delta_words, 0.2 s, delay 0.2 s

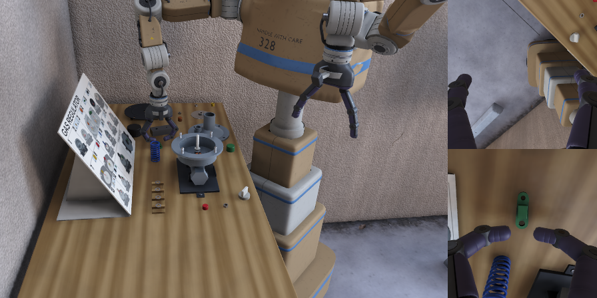R -190 690 1242, 0 100 0, 94 0 34, 25, tips 0 -21 130, 0 20 130. L 255 393 841, 0 100 0, -78 0 62, 126, tips 0 75 146, 0 -74 147. Base. Camera 714, 3 49 87, 100 -5 0

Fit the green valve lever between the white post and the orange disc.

R right 1 down 1 near 1 open 1t500500500i500500500 L right 0 B500500500
